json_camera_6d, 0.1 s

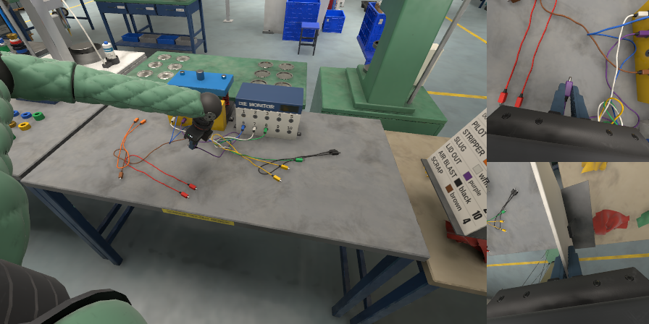R 688 -98 509, -20 66 72, 96 28 0, 4. L -191 -67 878, -39 51 77, 45 -62 64, 12. Base. Head 19 45. Camera 673, 0 -71 -71
{"right": {"position": [0.688, -0.098, 0.509], "rotation": [0.206, -0.693, 0.691, 0.959, 0.285, -0.001], "gripper": 0.004}, "left": {"position": [-0.191, -0.067, 0.878], "rotation": [-0.807, -0.591, -0.015, 0.445, -0.624, 0.642], "gripper": 0.012}, "base": [0.000, 0.000, 0.000], "head": [0.340, 0.777]}

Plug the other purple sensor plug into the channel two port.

{"right": {"position": [0.688, -0.100, 0.508], "rotation": [0.206, -0.691, 0.692, 0.957, 0.289, 0.003], "gripper": 0.000}, "left": {"position": [-0.142, -0.097, 0.884], "rotation": [-0.665, -0.733, 0.144, 0.681, -0.516, 0.520], "gripper": 0.000}, "base": [0.000, 0.000, 0.000], "head": [0.339, 0.777]}
